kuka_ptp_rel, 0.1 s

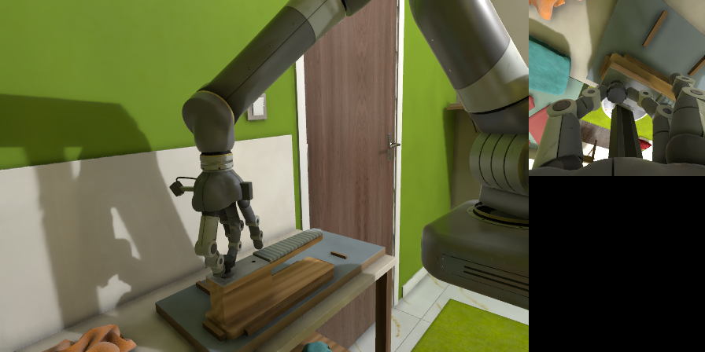R joints -61 27 -16 103 -7 60 86, 419 399 164, 0 0 -100, 49 -87 0, 29, tips 0 -28 175, 30 95 176, 0 25 177, -30 96 176. Torso joints 717. Camera -69 685 426, 76 -62 -18, -64 -77 -6

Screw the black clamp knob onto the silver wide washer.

PTP_REL {A1 -2.04, A2 0.35, A3 -2.52, A4 0.01, A5 1.27, A6 0.21, A7 10.10}
GRIP(14.3)
